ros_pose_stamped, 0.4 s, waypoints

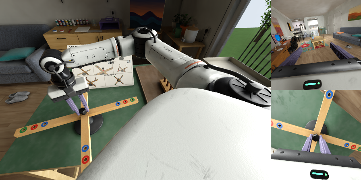R 495 -167 114, 0 0 -100, 44 90 0, 30. L 2 657 388, 90 42 -7, 42 -91 0, 128. Base. Head -55 44. Camera 117 -67 538, 41 -59 -69, -82 -57 0
right_pose: {position: {x: 0.4953, y: -0.1672, z: 0.1140}, orientation: {x: 0.225, y: 0.974, z: 0.001, w: 0.000}}
right_gripper: {position: 0.0299}
left_pose: {position: {x: 0.0018, y: 0.6569, z: 0.3881}, orientation: {x: -0.715, y: -0.158, z: -0.665, w: 0.150}}
left_gripper: {position: 0.1280}
base: {forward: 0.0000, left: 0.0000, turn_left: 0.000}
head: {pan: -0.960, tilt: 0.767}

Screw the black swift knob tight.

right_pose: {position: {x: 0.4953, y: -0.1672, z: 0.1150}, orientation: {x: 0.609, y: 0.793, z: 0.001, w: -0.003}}
right_gripper: {position: 0.0200}
left_pose: {position: {x: 0.0015, y: 0.6570, z: 0.3880}, orientation: {x: -0.715, y: -0.158, z: -0.665, w: 0.150}}
head: {pan: -0.958, tilt: 0.767}
